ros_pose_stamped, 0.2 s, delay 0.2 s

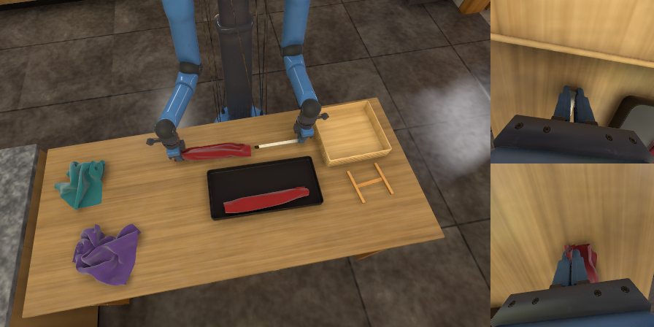R 402 -351 18, 0 0 -100, -100 2 0, 7. L 416 205 15, 0 -1 -100, 100 -1 0, 13. Base. Camera 1028 -145 1121, -44 6 -90, 18 98 -2
right_pose: {position: {x: 0.4024, y: -0.3512, z: 0.0185}, orientation: {x: 0.701, y: -0.714, z: 0.000, w: 0.002}}
right_gripper: {position: 0.0068}
left_pose: {position: {x: 0.4160, y: 0.2055, z: 0.0153}, orientation: {x: 0.712, y: 0.702, z: -0.004, w: 0.004}}
left_gripper: {position: 0.0125}
base: {forward: 0.0000, left: 0.0000, turn_left: 0.000}

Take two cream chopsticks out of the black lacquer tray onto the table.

right_pose: {position: {x: 0.4026, y: -0.3514, z: 0.0161}, orientation: {x: 0.701, y: -0.714, z: 0.000, w: 0.001}}
right_gripper: {position: 0.0428}
left_pose: {position: {x: 0.4162, y: 0.2054, z: 0.0140}, orientation: {x: 0.712, y: 0.702, z: -0.002, w: -0.002}}
left_gripper: {position: 0.0275}
base: {forward: 0.0000, left: 0.0002, turn_left: 0.000}
